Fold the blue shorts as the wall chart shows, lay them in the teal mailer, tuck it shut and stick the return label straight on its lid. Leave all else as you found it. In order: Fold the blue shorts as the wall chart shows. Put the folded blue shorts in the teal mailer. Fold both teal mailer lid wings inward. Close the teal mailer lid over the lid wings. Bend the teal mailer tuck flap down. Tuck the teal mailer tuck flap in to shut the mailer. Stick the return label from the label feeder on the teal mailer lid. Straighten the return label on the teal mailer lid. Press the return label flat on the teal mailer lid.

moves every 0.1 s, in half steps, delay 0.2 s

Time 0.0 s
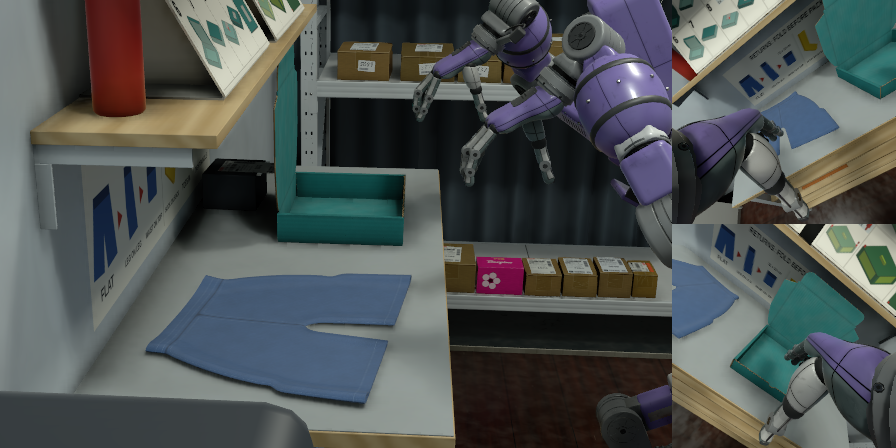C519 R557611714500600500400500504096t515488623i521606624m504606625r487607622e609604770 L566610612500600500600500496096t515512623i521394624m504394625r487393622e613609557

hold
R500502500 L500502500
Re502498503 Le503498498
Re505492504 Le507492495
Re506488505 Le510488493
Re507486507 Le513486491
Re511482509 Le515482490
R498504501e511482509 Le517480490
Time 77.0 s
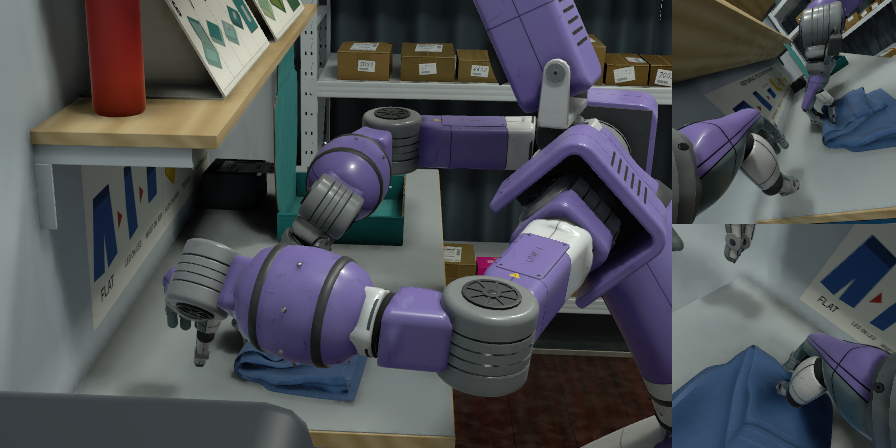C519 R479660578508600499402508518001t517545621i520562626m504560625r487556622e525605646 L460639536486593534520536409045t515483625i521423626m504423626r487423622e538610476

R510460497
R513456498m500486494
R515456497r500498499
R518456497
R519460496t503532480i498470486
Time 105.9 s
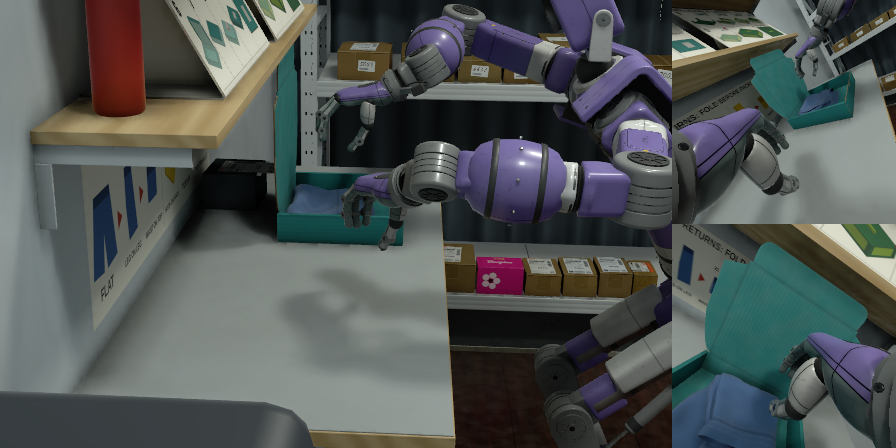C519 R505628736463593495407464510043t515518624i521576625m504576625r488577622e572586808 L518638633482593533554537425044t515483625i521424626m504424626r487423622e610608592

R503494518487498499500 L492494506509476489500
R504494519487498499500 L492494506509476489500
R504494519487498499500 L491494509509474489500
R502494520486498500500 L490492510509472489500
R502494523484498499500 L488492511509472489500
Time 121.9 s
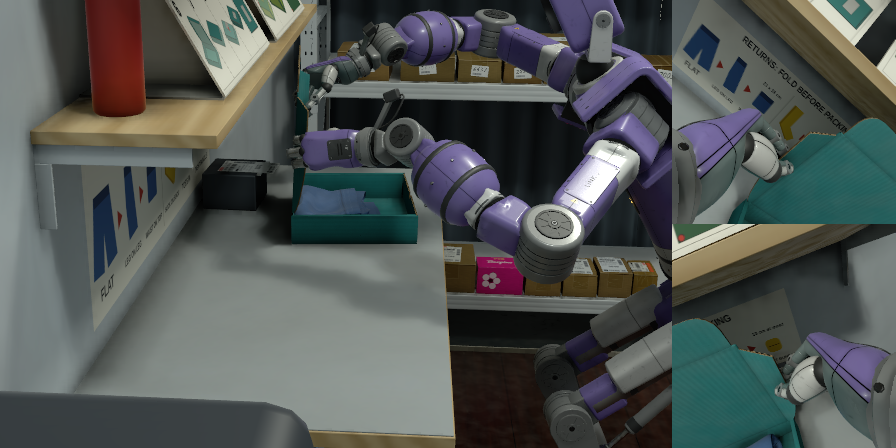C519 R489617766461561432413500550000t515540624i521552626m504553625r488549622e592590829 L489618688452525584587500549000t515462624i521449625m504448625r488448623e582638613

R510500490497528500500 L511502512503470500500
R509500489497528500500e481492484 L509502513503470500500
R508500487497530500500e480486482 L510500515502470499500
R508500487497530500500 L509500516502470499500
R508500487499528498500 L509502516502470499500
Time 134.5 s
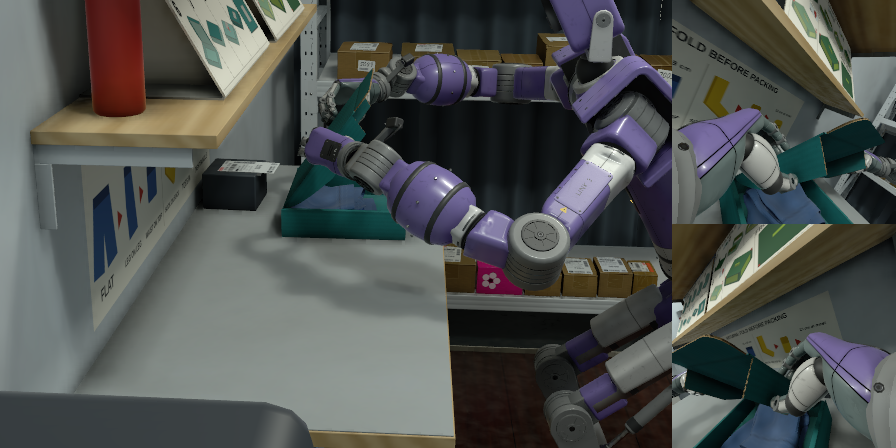C519 R509624766487547413405468497033t514523625i521570625m504571626r488570622e607622836 L504624704512535593592532476037t514480624i521428626m504428626r487426621e580642617

R504510499t502502499 Lt501498500r500502500
Rm500497499 L501504502500500500500t501497500r500503500
R500504500500500500500 Lr500504500
Rt503503500 Lt502496500
Rt502505500i500497500m500498500r500495500 Lr501504500
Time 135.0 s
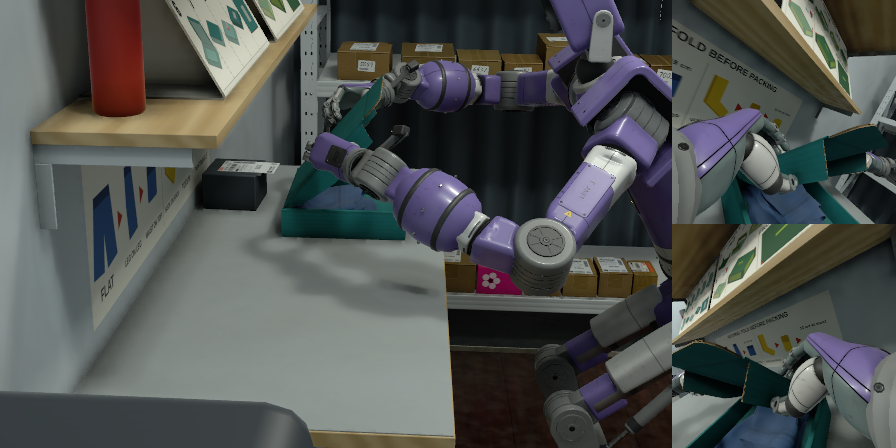C519 R511626766486546413406466497034t514522624i521570625m504571625r488570622e608625836 L505626703512535593591533476038t514481624i521428626m504428626r487426621e582644617

Rt501510498i500494498m500497499 L501504502t502495500r501504500
R503510498t502515497i500492498m500496499e506514498 L506510501500500500500t503495500r500505500
R510516497498500501500t502510498i500496499r500497499e509524496 L508516501t502494500r500505500
R512520499t502505499e513524498 L511520502
R510522497500500500500t502500500i499500500m500498500e510520497 L511522502t503494499r499505500
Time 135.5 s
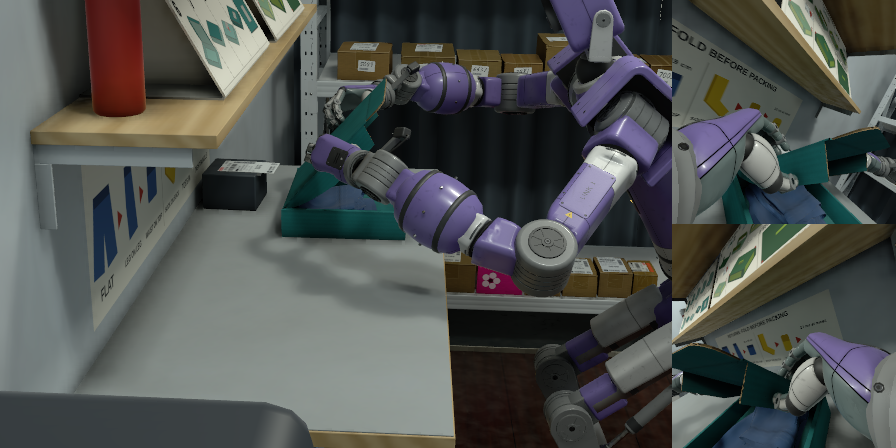C519 R512628766486546412406466497022t514530623i521565624m504571625r488565622e609627835 L506627703512535593591534476037t514480625i521428626m504428626r488427622e583644617

R508518497t502499501i500501501e508516497 L508520501502500499500r499505499
R506514498t502498501i500502501e508514497 L507516503t504494499
Rt502498501m499499500r500501500 L502512503t504493499
Rt502498500i500501500
Ri500501500
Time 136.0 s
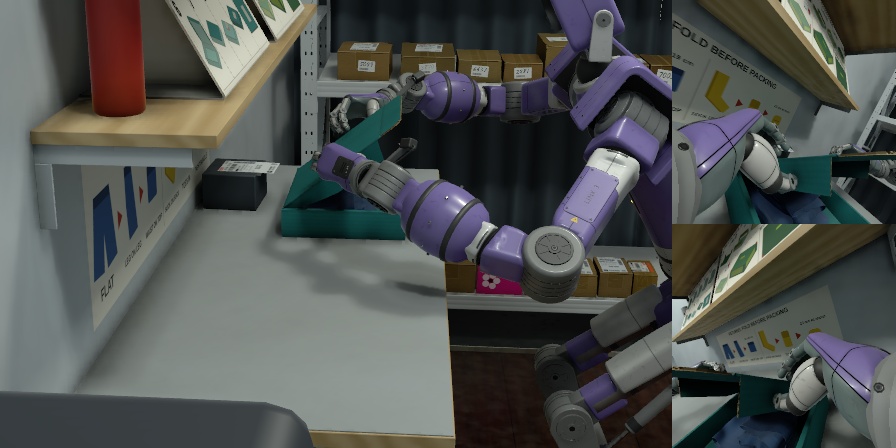C519 R514631766486546413406466497026t513527624i521566625m504571625r488564621e612631835 L508631703512534593591535476037t514480625i521428626m504428626r488428622e585646616

Rt502498500i500501500 Lt505493499r498504499
Ri500501500r500501500 Lt505492499
R499500498 L498504501
R494492502499500498500 L494498499499500496500
R489484505499500496500e490500497 L489488495500500493500
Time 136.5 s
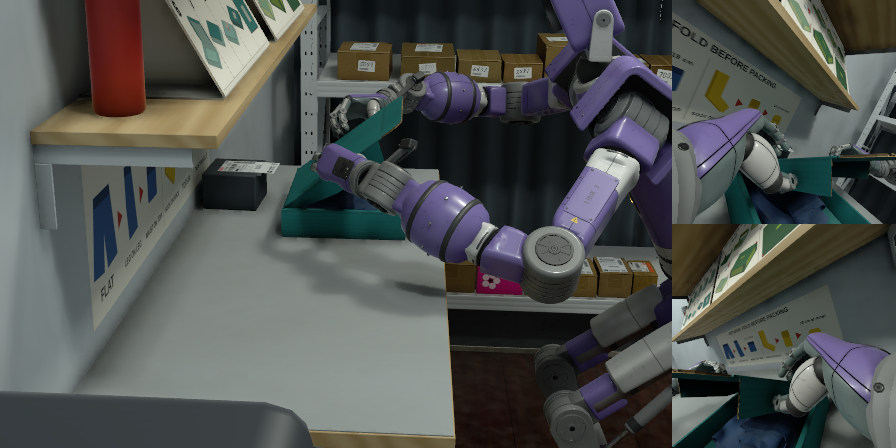C519 R514631766486546412406466497028t513526624i521567625m504571625r488565621e612631835 L508631703512534593591535476036t514479625i521428626m504428626r487427621e585647616

R484476509500500493500r500501500e484500494 L484480492499500491500r499505499
R480470514499502491500i500502500r500504500e479494495 L478474486499498488500
R481464518499502488500t502498501r500505500 L477468482498498487500t503495499r500506499
R481464525500500486500t502497501i500502500 L478464476500498486500r501504500
R486472522500500490500 L486472480499500488500t500500499r501498501
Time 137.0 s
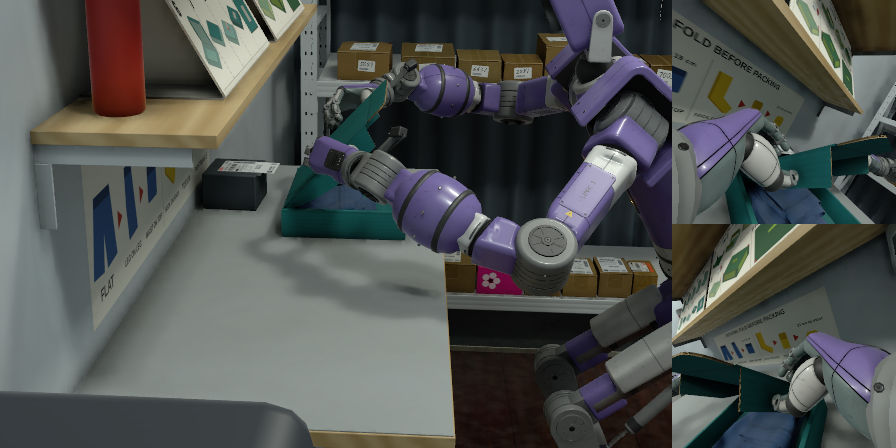C519 R510625769489547412404473497029t514525624i521569625m504570625r488569621e607630834 L504625700515534593593527475030t518473624i521428626m504428626r486431621e581642616

L493486490t499502500r501496501
R500498503 L499496498t499503501
Lt498504501r500498500
Lt498505501
L500500500t498505501
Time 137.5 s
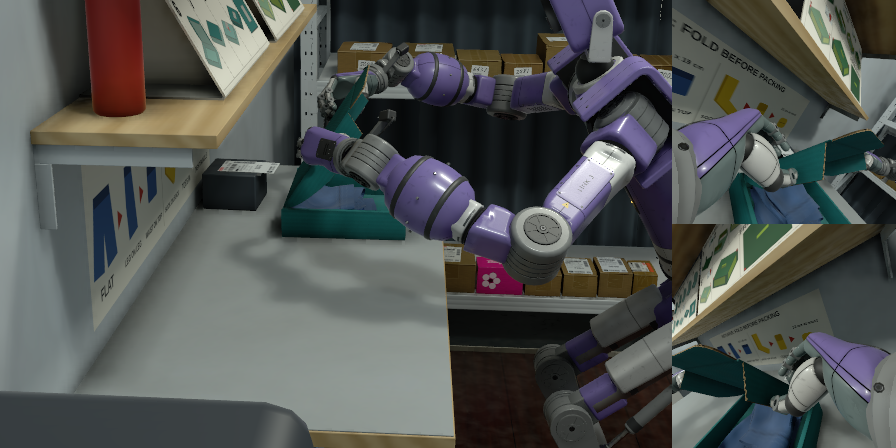C519 R508621772492547412403477497032t515523624i521570625m504570625r488571621e605628833 L502621698517534593594522475031t517474624i521428626m504428626r487428622e579639616

R499500498t501498500i500502500m500502500r500501500 L498500501500500503500i500501500m500501500r500501500
R497498495498500504500 L498496504500500507500
R497498492499500508500i500501500 L499494508502500513500t499501500
R499500488501500512500 L502496513501500519500
R502500486501500512500 L506498515501500522500
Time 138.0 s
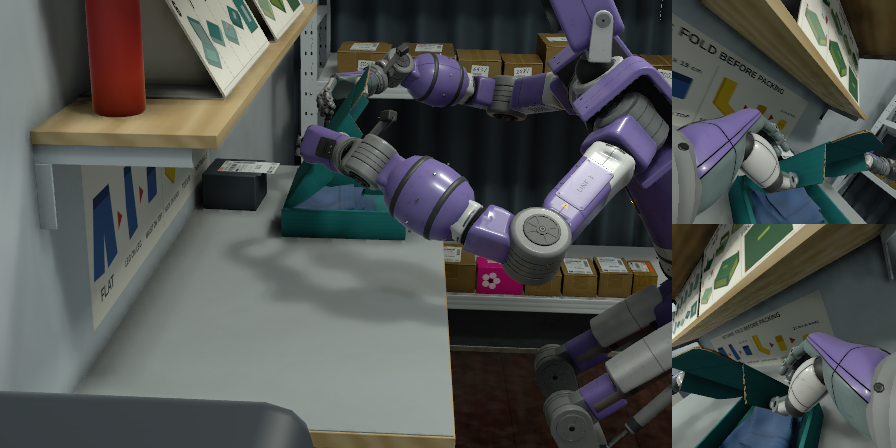C519 R508621772490546412403474497036t515521624i521572625m504572625r488572621e605629833 L502620698515534593593527475035t515479625i521429626m504429625r487429622e579640617

R503500483501500512500 L506498515502500520500
R502500482500500510500 L507500517503500518500t500498500i500502500m500501500r500501500
R500500483t500501500 L504498517502500513500t501492499i500505499m500502499
R498500484t500502500r500499500 L503500518501500509500t501485497i499509498m500504499r500501500
R498500484t500508499i500496500m500498500 L500500517t500499500i500499500m500501500
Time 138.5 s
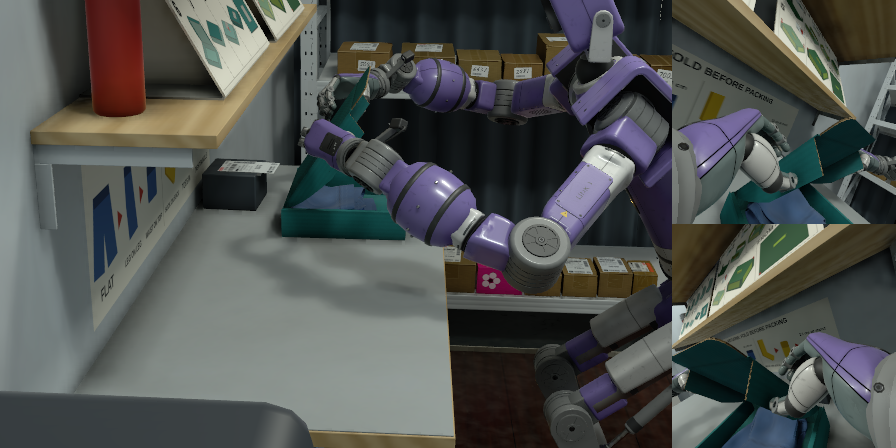C519 R508621768486546412406466497036t515521624i521572625m504572625r487572621e605631832 L503620702509535593587543475032t515477624i521431625m504430625r487430622e579644619

R497500485t501514497i500493499m500496499r500497500 L499500516t500502500i500499500r500503500
R498500487t502520495i500490498m501494498r500495500 L500500514t500497500i500502500m500501500r500506500
R500500490t502521494i500490497m501493498 L501500512
Rr500498500 Lt501494499r500501500
R501502492m500495499r501497499 L502502506r500502499
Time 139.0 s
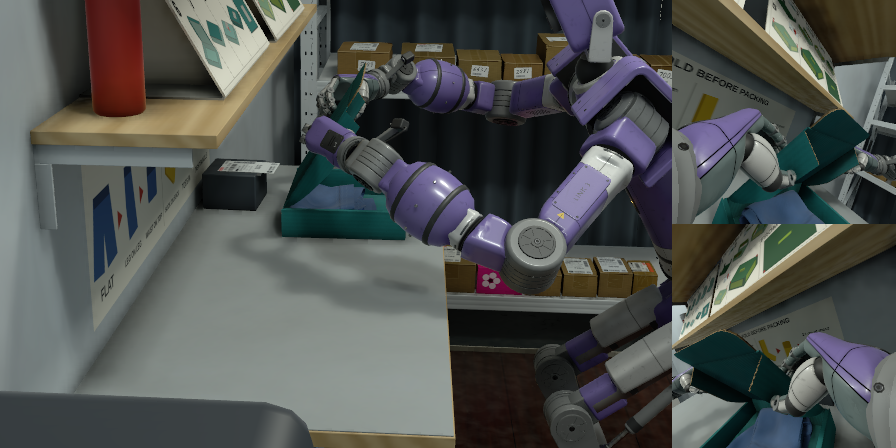C519 R508620765486546412406465497030t515524624i521568625m504570625r487570621e604631832 L503619705508535593586545476025t514473624i521433625m504432625r487434622e578645621

Rt502522494i499491498m500494499
Rr500498500 Lr500501500
Rt501521494i500492498r500499500 Lt501497500m500499500
Rt501519495i500493499m500495499 Lt501498500
Rt501517496i500494499m500496499 Lt501499500i500501500
R500502490t501516496i500495499 L502502506t501500500i501500500m500499500
Rt501514497i500496499 L500502507
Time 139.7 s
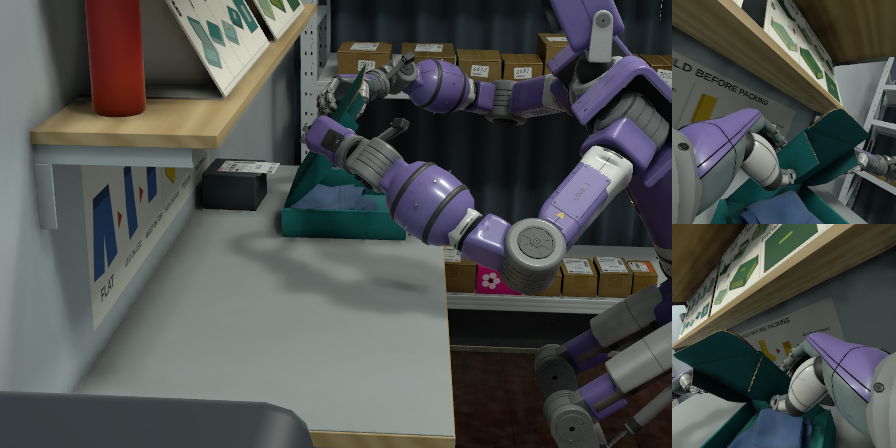C519 R508620765485546412406465498029t515524624i521567625m504569625r487569621e604631832 L503619706508535593586545476025t514473624i521434625m504431625r487434622e578645621

R500502490t501513497m500497499r500500501 Lt501500500
Rt501512497i500497499 Lt501497500i499501500
Rm500497500 Lt501495499i499502499m500501500r500502500
Rt501513497r500499500
Rt501507499i500497500r500498500
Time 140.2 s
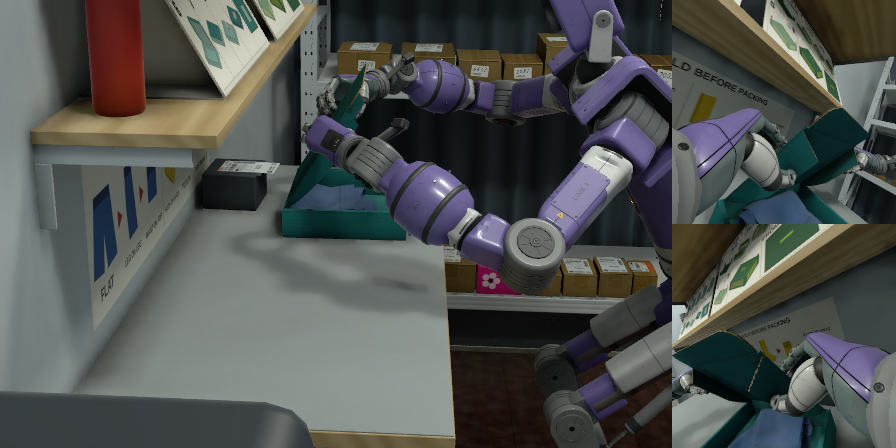C519 R508620764485546412406465498025t514527623i521567624m504569625r487570622e604631832 L503620706508535593586545476025t514473624i521434625m504431625r487434622e578645621

R501502494t501501500i500499500
Rt502501500m500498499 Lr501502499
Rt502503500i500498500m500498500 Li500501500
Rm500498500r500498500
Lr500501500
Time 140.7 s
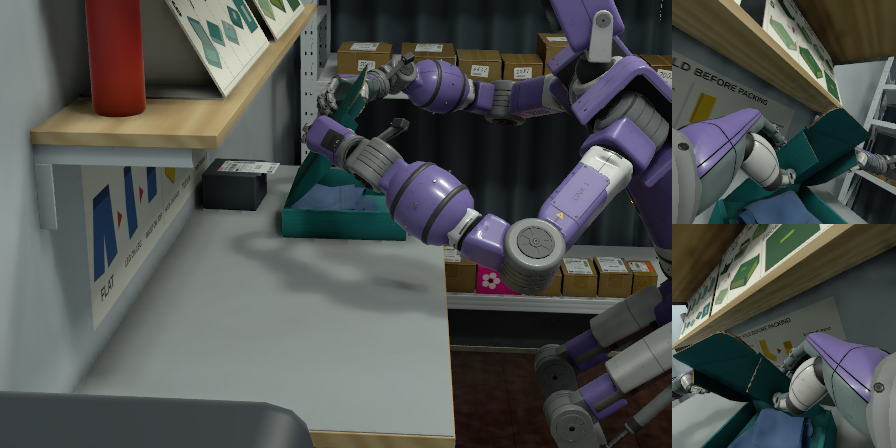C519 R508620764486546412406465497023t514529623i521566624m504568625r487569622e603631832 L503620706508535593586545476024t514472624i521435624m504432625r488435622e578645621

Rt502501500i500501500r500499500 B499500500
Rt502500500m500499500 B491500500
Rt502499500 B478500500
L506496501500500500500 B469500500
Ri500501500 Lt502495499i500502500m500501500 B472500500
Rt502500501m500499500 Lt502496500 B485500500
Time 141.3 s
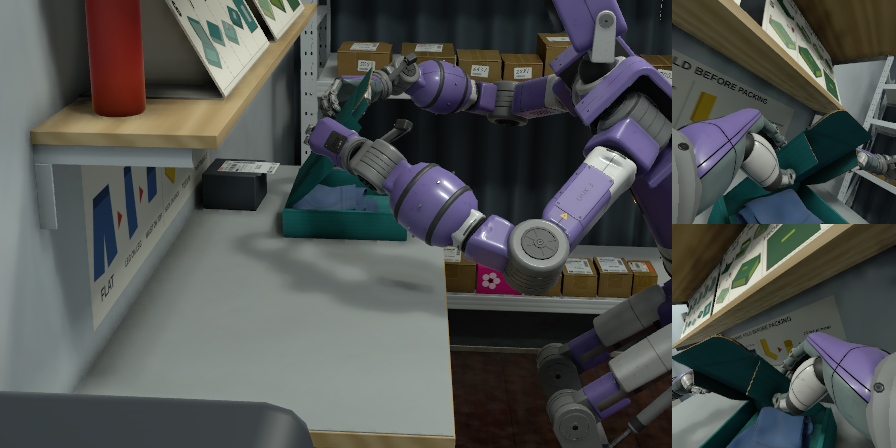C519 R513621763486546412406466497025t513527624i521566625m504568625r487569622e611631831 L508620706508535593586545476024t513472624i521435625m504432625r488434622e586645620

Lt502497500
Rt502500500 Lt502498500i500501500
Lt500499500i500499500m500499500
Lt498500500
Ri500501501 Lt498501500
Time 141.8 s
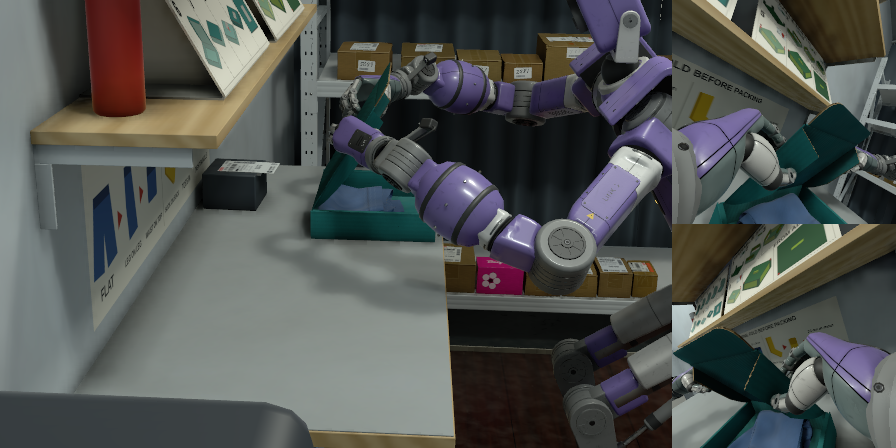C519 R519621763486546412406466497027t515525625i521567625m504568626r487568622e615631831 L514619705508535593586545476023t516472624i521435625m504433625r488435622e590645620

Rt501503499i500500501 Lt499501500
Ri500499500 Lt501500500
Rt501503500 Lt501499500
Lt501497500i500501500
R500500500t501504500m500499499 L500500500500500500500t501496499i500502500
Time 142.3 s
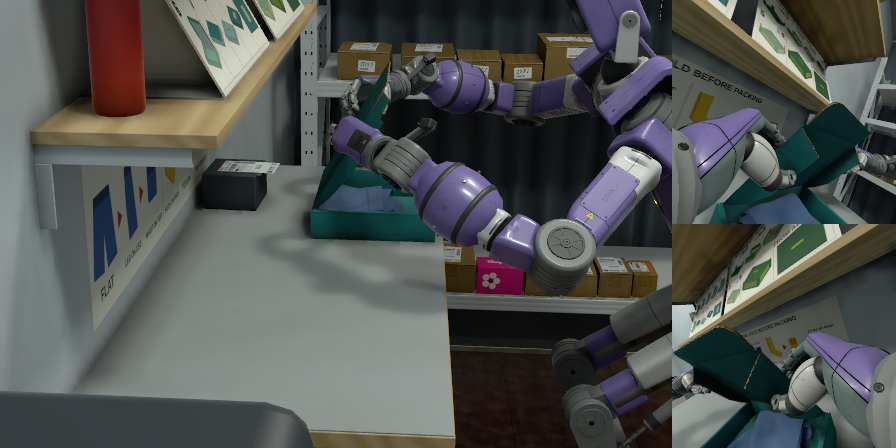C519 R519620763486546412406466497027t515525624i521567625m504568626r487568622e615631831 L515619705508535593586545476026t514474624i521434625m504432625r488435622e590645620

R500500507t501503500 L500500493
R500500514t501502500 L500500486t501498500i500501500
R502500520 L498500480
R502500520i500501500m500499500 L498500477t501499500
R499500523t500501500 L495498476t500499500i500501500r500501500
R498498526t500499500i500501500m500502500r500502500 L495496476i500501500r500501500
